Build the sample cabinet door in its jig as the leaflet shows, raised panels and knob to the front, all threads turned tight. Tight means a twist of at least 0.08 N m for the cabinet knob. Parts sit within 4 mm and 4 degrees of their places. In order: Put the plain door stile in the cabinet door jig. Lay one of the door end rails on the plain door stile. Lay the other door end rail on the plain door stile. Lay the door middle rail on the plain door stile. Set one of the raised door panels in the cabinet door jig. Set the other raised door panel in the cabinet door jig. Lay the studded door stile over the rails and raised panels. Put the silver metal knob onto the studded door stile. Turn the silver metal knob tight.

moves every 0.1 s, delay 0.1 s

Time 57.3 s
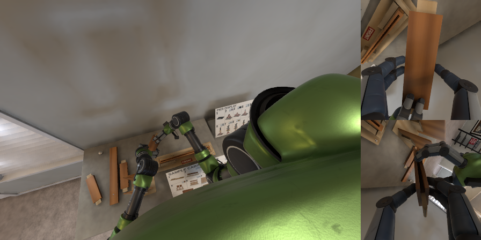C559 R464687321427553457486426434012t500486644i512516646m488516646e547659261 L454697310510585552412483545056t500535645i512462647m488462646e441656190

Lt500514500i500488500m500488500
Lt500512501i500490500m500490501
Li500494500m500495501
hold
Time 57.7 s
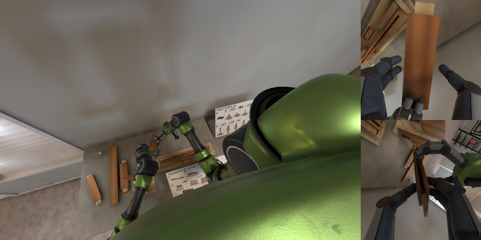C559 R464687321427553457486426434012t500486644i512516646m488516647e547659261 L454697310510585552412483545076t500546645i512453647m488452646e441656190

Lm500501500
hold
L500498498
L498493493
Rt500530483m500471486 L495488486500499500500
L488484479499497500500
